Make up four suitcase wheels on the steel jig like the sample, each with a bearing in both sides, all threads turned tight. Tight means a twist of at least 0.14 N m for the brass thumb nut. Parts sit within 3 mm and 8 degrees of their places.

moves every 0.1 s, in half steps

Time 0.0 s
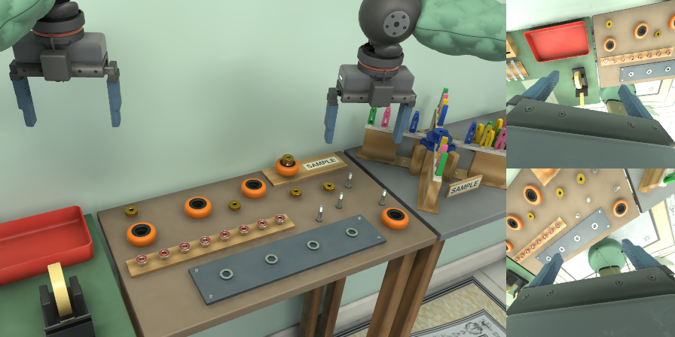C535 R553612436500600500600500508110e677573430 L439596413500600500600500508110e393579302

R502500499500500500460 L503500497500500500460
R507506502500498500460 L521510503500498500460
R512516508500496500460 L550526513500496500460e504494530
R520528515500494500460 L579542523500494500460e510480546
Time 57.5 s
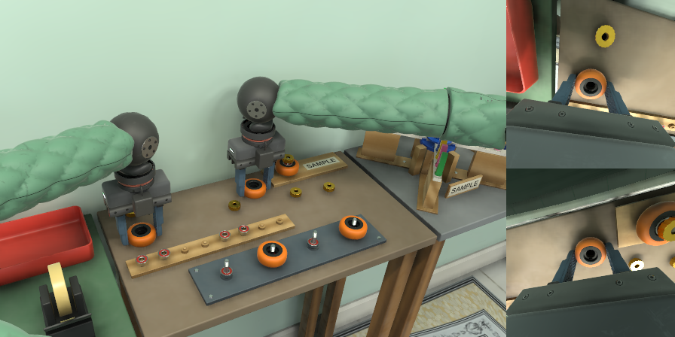C535 R509666467500600500589500545053e631604437 L455666428500600500590500545053e394590320

hold
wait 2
R502490499 L502488499
R502460499 L502460499
R507432489e503464500 L509434495e501496502
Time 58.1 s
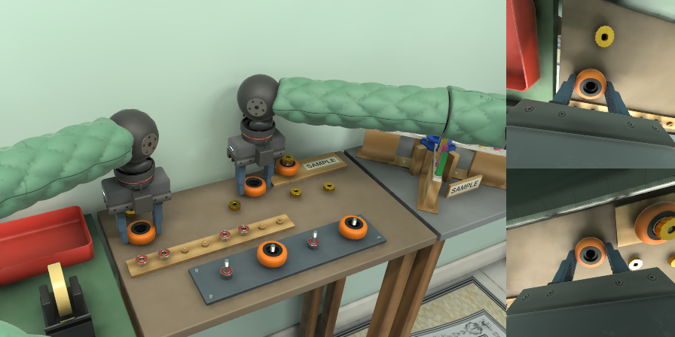C535 R509663467500600500589500545053e631603437 L455663428500600500590500545052e394589320

R521418469e518452503 L524420485e502478496
R535426448 L544426474
R548442429 L565440462
R555456419 L581458454
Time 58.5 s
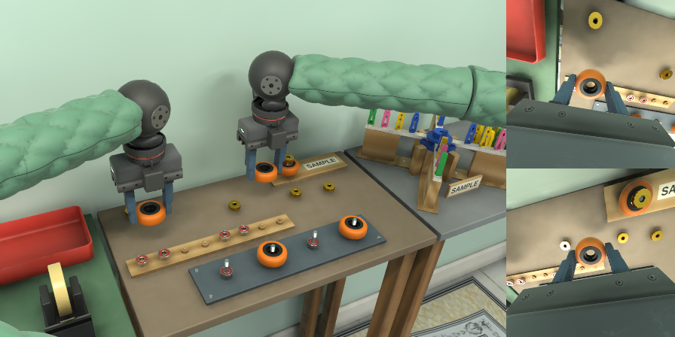C535 R513649460500600500589500545053e639594437 L461649425500600500589500545052e394586319

R558472413e560484500 L587472449
R558484410e561488499 L590480449
R558490410 L587488449
R560496409 L589496448
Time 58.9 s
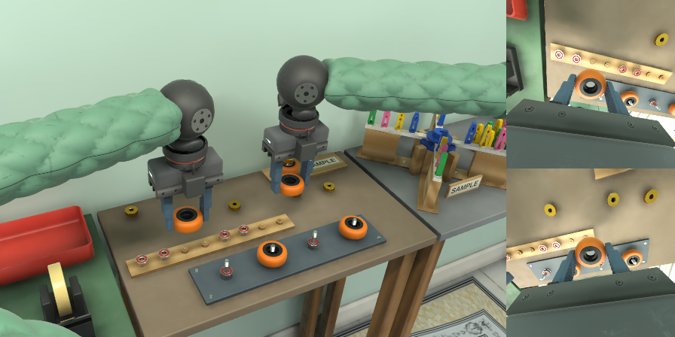C535 R526644441500600501589500545053e652591437 L481644413500600500589500545052e395583322

R558504410 L587506449e514476535
R553524420 L580526455
R535558445 L551556471
R517580473e511540501 L523576487
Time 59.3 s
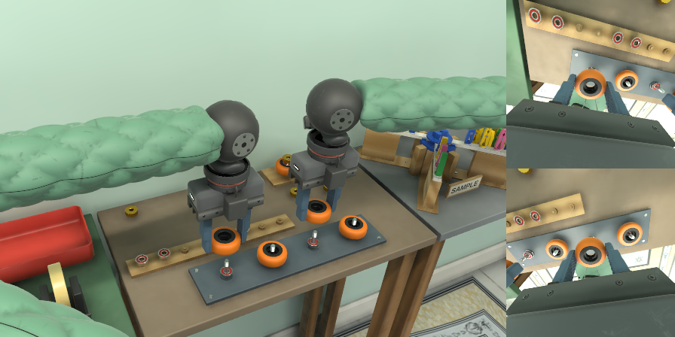C535 R536648426500600501589500545053e661594437 L496648405500600500589500545052e397580329

R505576491 L506572495e503518516
R503550497 L503548497
R503522497 L503520497
R503510497
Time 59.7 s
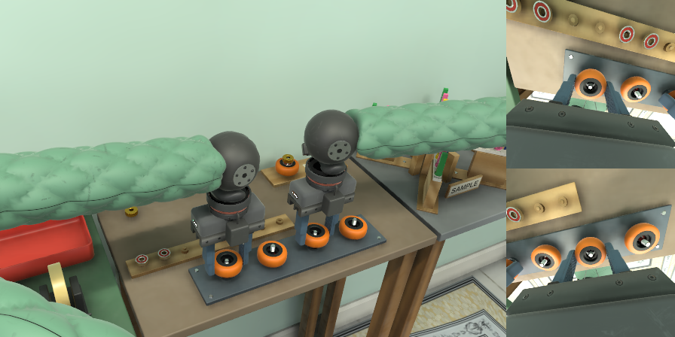C535 R537659425500600500589500545053e662599437 L496659405500600500590500545052e397583331

hold
hold
R500504500 L502502499
R501508502 L502506499
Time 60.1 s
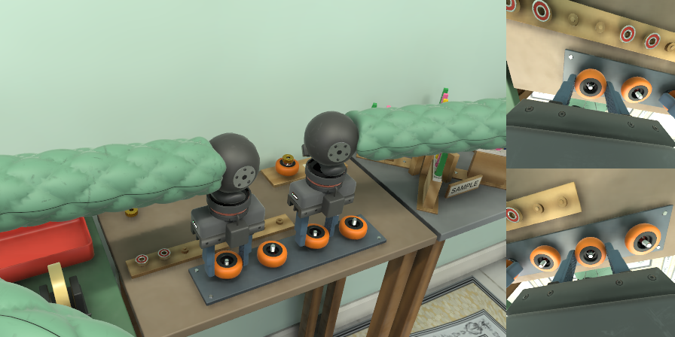C535 R536660425500600500589500545053e662599437 L496660405500600500590500545052e397583331

R503514500 L502514499
R502518499 L502518499
L502514499
R502506499
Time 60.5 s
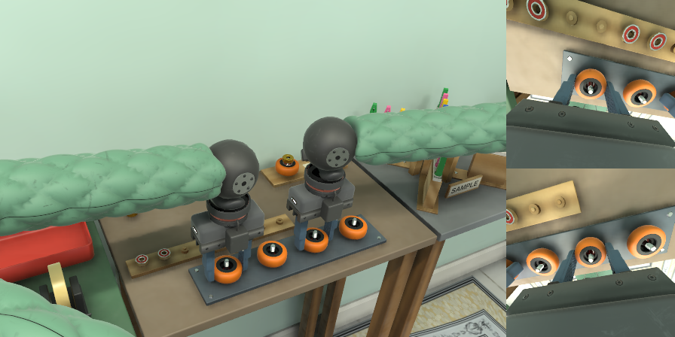C535 R536662425500600500589500545053e661601437 L496663405500600500590500545052e397584331

hold
hold
R502500499
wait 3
R502500499500500500510 L502500499500498500510
R502500499500500500509
hold
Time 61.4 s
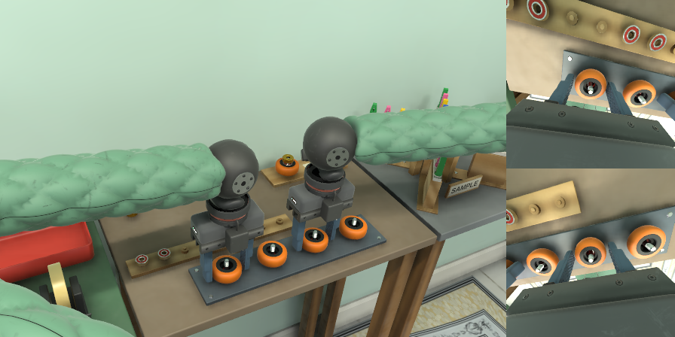C535 R536662425500600500589500545063e661601437 L496663405500600500589500545062e397584331

hold
R502488499 L502490499
R502460499 L502462499
R496430501 L498434501
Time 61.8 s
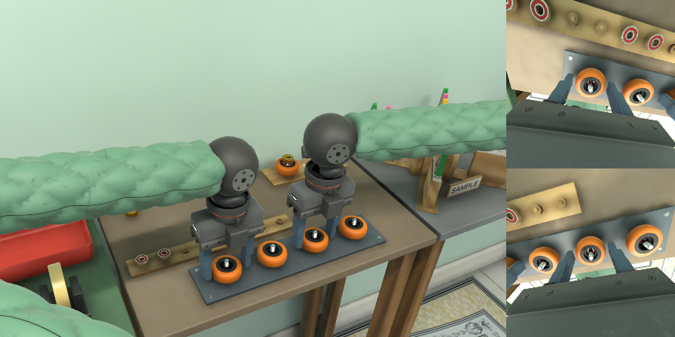C535 R536659425500600500589500545062e661599437 L496660405500600500589500545062e397583331

R481412502 L490414503
R458422506 L471422509e496484473
R426456514e423474504 L442452517
R404492519e404492503 L418488526
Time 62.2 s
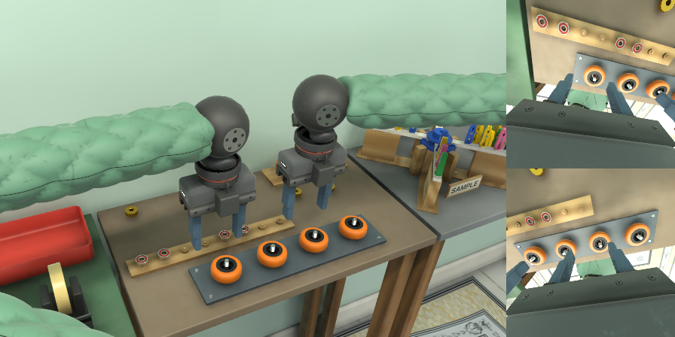C535 R528644427500600500589500545062e653591437 L490645407500600500589500545062e396581324

R394512522e392506501 L408516529
R401524522501502502500e399512497 L413532530500500503500
R416546517 L425548525
R442560511 L447554518
